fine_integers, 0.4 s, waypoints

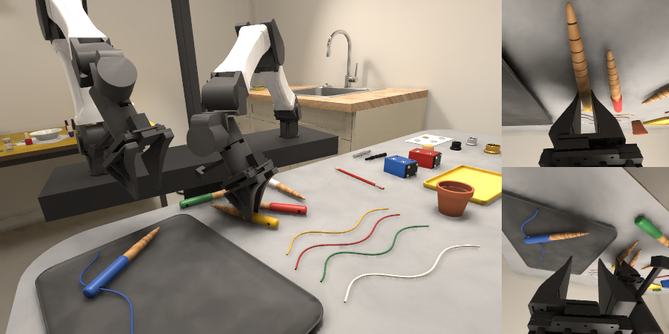R 359 -212 99, 46 25 -85, -49 87 -1, 47. L 416 -24 14, 42 25 -87, -50 87 0, 19. Camera 899 -231 312, -86 38 -34, 43 90 -6
35918,-21241,9910,-6667,25145,1789,4661,41562,-2425,1363,-6789,25536,1818,1865

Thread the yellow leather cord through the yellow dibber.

35927,-21245,9913,-6655,25145,1790,4652,41312,-1954,1408,-6635,25588,2187,3365
